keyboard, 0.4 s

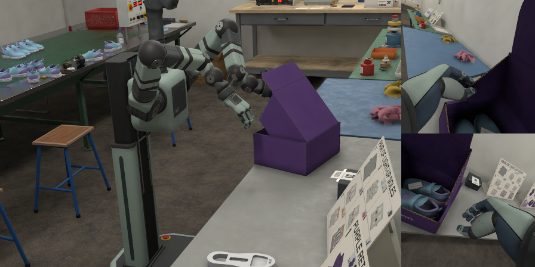R 126 659 1914, 22 95 24, 64 5 -77, 20, tips 13 23 104, 17 55 105, 4 56 105, -11 56 102. L 344 649 2123, 68 37 -63, -64 -11 -76, 0, tips 13 -34 104, 20 -44 105, 5 -45 105, -8 -36 47. Base. Camera 843, -2 34 94, 100 6 0

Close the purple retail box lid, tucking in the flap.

R> d1 f53 w53 i2 e5 j3
